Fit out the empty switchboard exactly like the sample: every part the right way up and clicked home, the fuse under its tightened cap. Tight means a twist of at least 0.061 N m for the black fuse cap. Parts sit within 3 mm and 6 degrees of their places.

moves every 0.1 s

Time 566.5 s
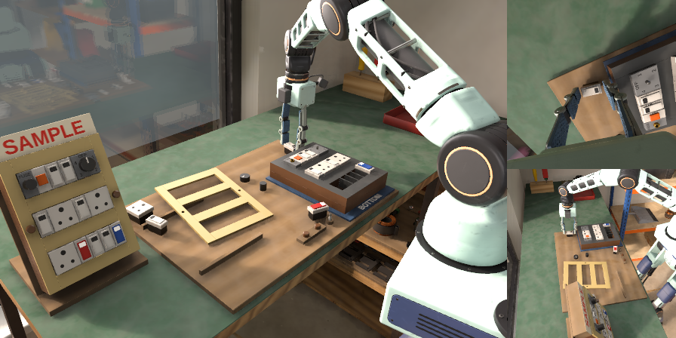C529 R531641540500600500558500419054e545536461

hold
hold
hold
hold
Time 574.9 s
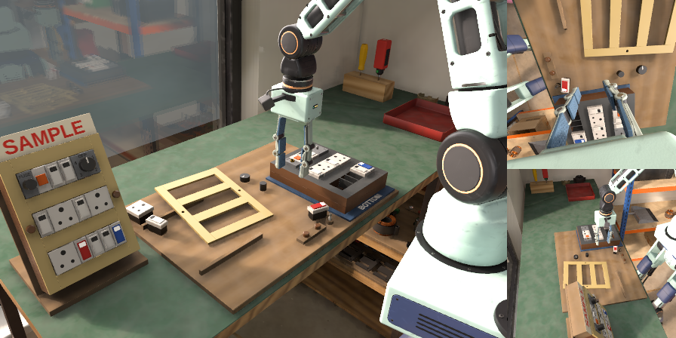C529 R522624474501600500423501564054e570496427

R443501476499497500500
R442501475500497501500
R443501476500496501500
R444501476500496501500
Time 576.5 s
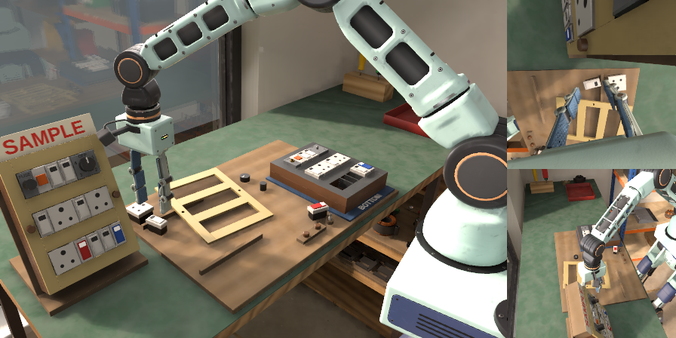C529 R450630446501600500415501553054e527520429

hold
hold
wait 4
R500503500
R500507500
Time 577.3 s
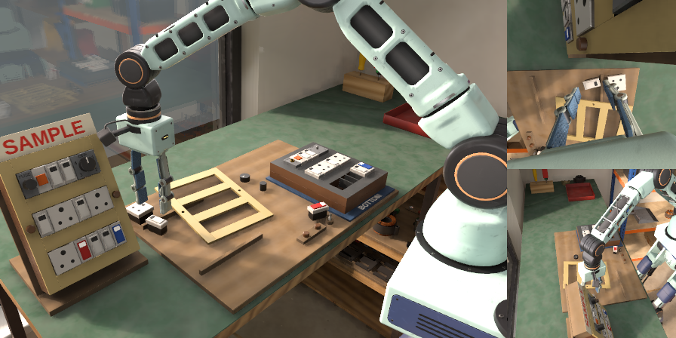C529 R450631446501600500415501553054e527520429

R500514499
R500520499
R499520500
R499516500
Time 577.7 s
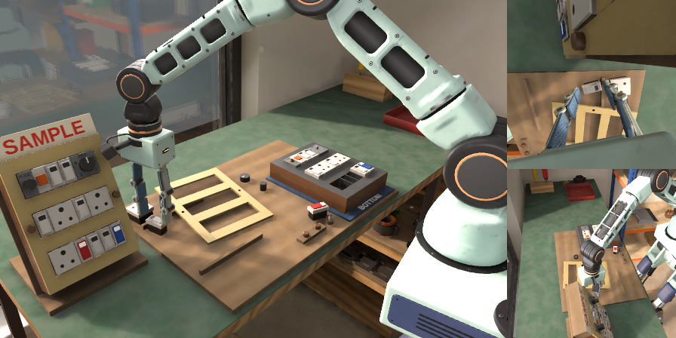C529 R450638446501600499415501553054e524524430

R500509500
R500505499
hold
hold
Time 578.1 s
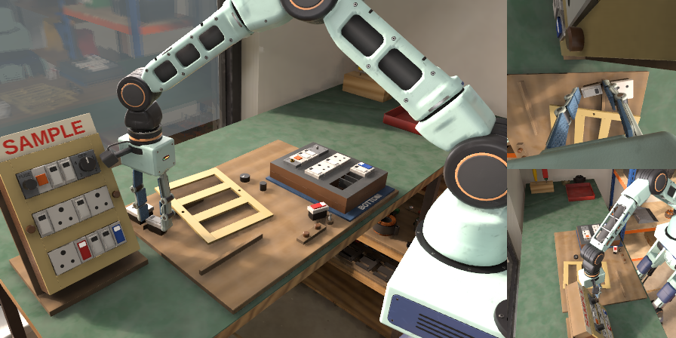C529 R450641446501600500415501553054e523525430

hold
R501500500500500500482
hold
hold
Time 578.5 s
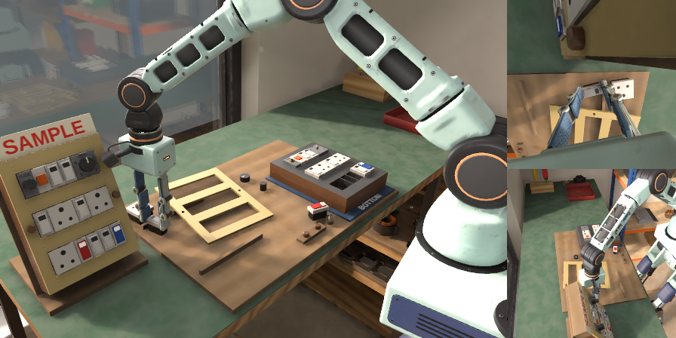C529 R450641446501600500415501553043e524525430

hold
hold
R499500500500500500492
R500499500
R500495500
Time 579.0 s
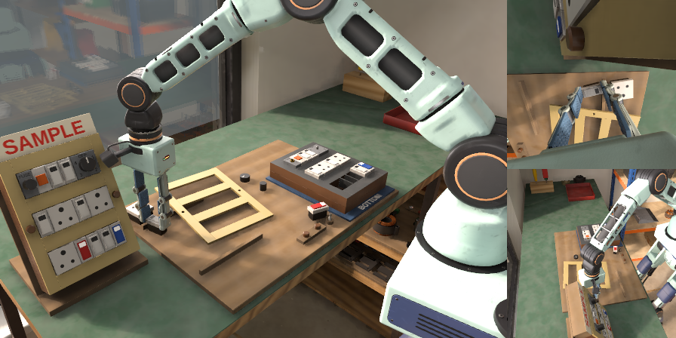C529 R450641446501600500415501553043e523525430

R500490500
R500479500
R501469501
R505463502
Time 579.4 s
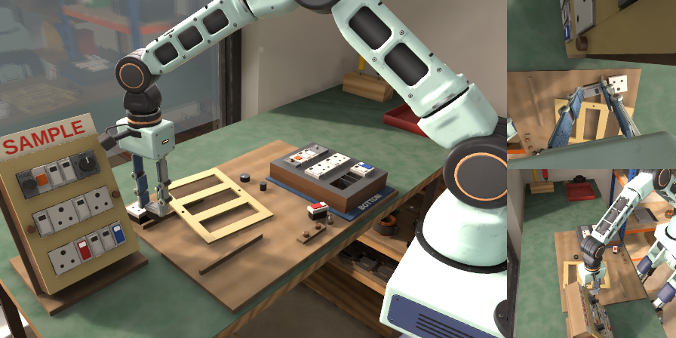C529 R451630446500600500415500553043e526521429

R511464504
R524474510500502499500
R538484515500503499500
R548494520499503500500
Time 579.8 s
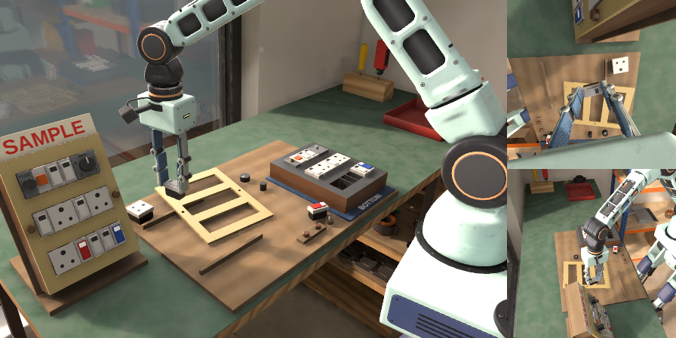C529 R463620451500600500417500555043e536511428

R554499522499503500500
R557501523500503499500
R557500522500504499500
R558500523500504499500
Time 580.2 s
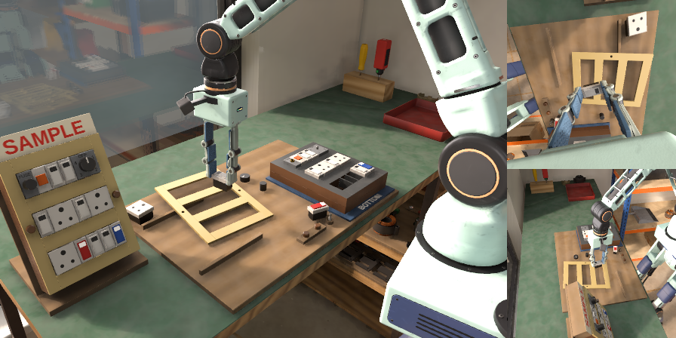C529 R485621459500600499419500559043e552502428

R558501524500503499500
R557501523500503499500
R557501523500504499500
R556500522500504499500
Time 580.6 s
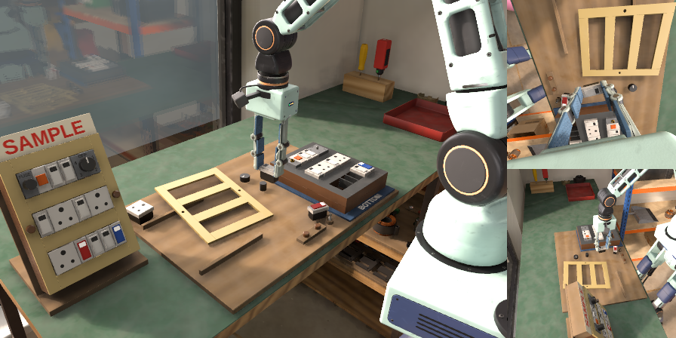C529 R514621469500600499423500564043e565496426

R557501522500503499500
R558501523500503500500
R557501523500504500500
R558500523500504499500
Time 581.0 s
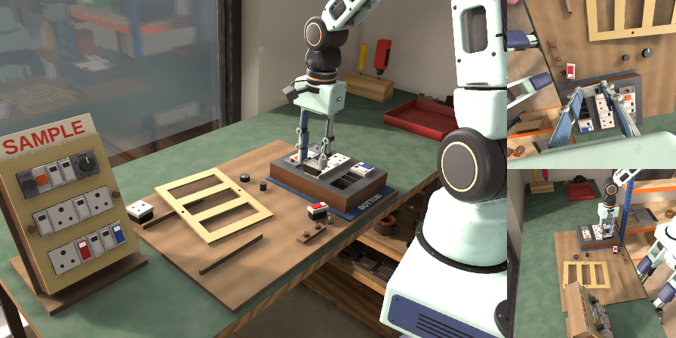C529 R537621478499600499426500567043e575493424

R556500522500503499500
R553501521500503499500
R546503519500503499500
R532504513
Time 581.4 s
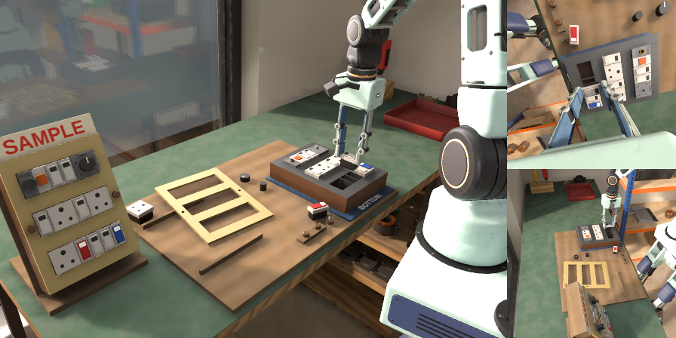C529 R562622487499600499430500571043e582493425

R517504507500501499500
R507503503
R502503501
hold
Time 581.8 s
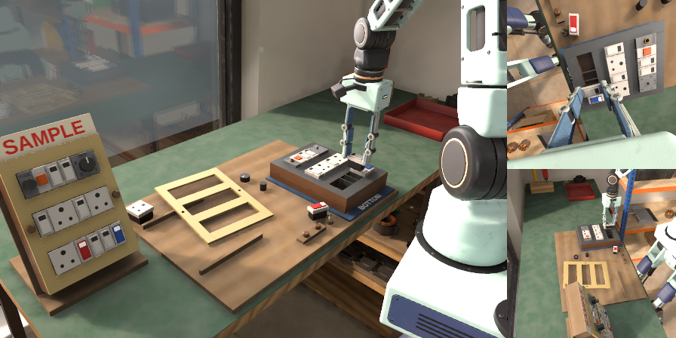C529 R565623488500600499430501571043e583494427

hold
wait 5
R500501499
R500503499
R500507500
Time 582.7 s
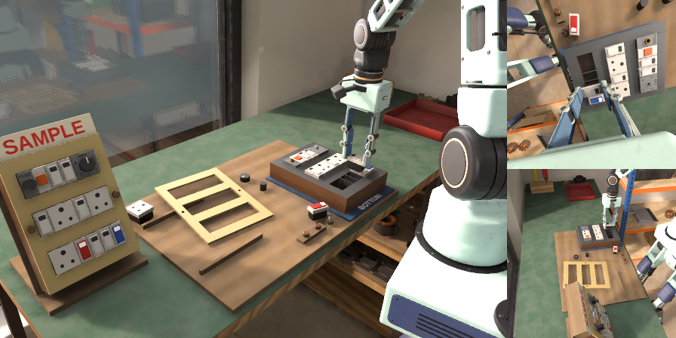C529 R565624488500600499430501571043e583494427

R500511500501500500500
R500514500
R500516500
R500518500
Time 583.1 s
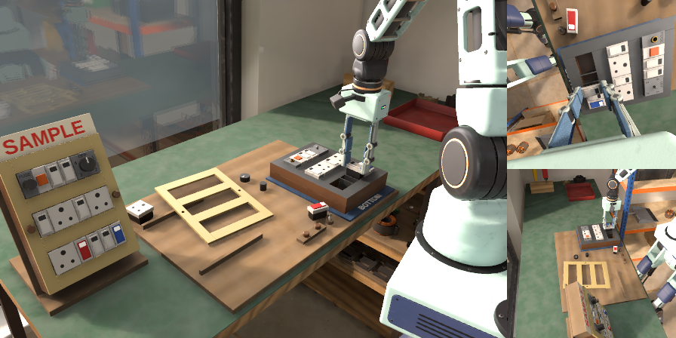C529 R565630488500600499430500571043e582495431

R500518500
R500514500
R500511500
hold
